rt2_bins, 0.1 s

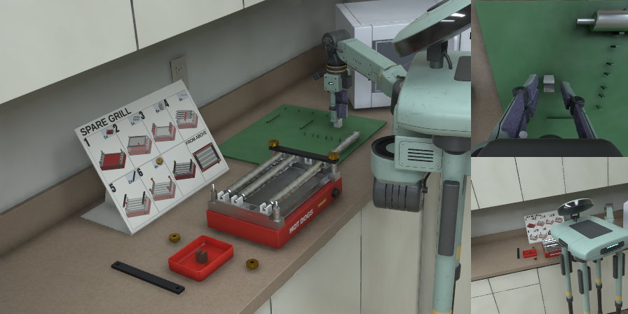R 509 -588 53, 0 0 -100, 25 97 0, 38. Base. Camera 32 1466 894, 35 -84 -42, -93 -35 -7

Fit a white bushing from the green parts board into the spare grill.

0 128 128 127 128 128 128 174 128 128 128
